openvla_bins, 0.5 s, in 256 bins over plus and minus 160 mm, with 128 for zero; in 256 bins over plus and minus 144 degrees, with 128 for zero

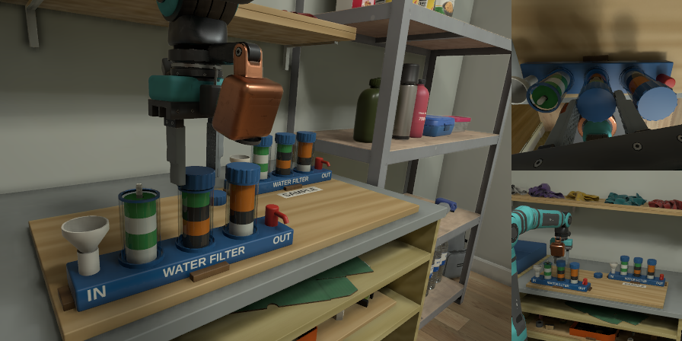R -79 1 449, -5 97 25, 66 -15 73, 49. Camera 267, 5 -97 -25

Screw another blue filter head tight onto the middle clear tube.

128 128 128 129 103 121 148
